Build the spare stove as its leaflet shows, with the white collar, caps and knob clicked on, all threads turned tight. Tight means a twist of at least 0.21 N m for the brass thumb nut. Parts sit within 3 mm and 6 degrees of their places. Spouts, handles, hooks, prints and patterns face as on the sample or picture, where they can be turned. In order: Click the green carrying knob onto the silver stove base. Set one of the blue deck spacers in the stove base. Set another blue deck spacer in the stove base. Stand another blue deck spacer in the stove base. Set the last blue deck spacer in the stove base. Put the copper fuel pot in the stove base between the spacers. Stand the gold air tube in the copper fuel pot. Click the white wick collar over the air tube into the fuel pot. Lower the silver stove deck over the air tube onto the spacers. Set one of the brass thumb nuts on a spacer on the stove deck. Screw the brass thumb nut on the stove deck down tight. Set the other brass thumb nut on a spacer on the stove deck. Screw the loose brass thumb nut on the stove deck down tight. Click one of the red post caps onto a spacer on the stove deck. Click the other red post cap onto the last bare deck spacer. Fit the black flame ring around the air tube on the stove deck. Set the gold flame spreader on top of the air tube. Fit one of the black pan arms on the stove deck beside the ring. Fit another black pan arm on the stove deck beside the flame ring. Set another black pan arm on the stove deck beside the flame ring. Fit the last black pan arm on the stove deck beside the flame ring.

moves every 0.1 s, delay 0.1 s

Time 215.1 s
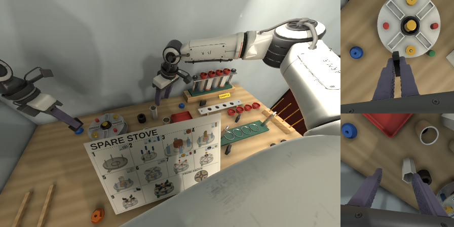C548 R494601365480597517435500424062e575522324 L401598323515598511596489474011e382523242 E476549

R551499520499509499500 L515499527501482497500
R550499520499509499500 L515499527501482497500
R551501521499509499500 L514500527501482498500
R551501521499509499500 L514500527502482498500
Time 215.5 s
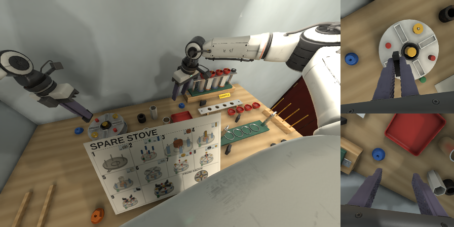C548 R517601374484597518425500434062e589523319 L407598335515598516599485501011e389523250 E476549

R551500520499509499500e520499490 L514505527502483498500
R551500520499509499500 L513511525502484498500
R550502520499509499500 L510520519502487498500
R548508519499509498500 L506526512501492499500
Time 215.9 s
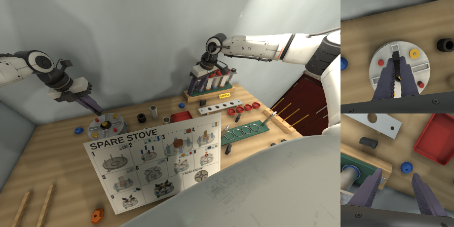C548 R540601383487597518417499445062e598524315 L413603346513597522595482524011e395526257 E476549

R542518517500508498500 L502523506501496500500
R533528514500506499500 L501515502e502503502
R522532508500504500500 L500507500
R511531504500502500500
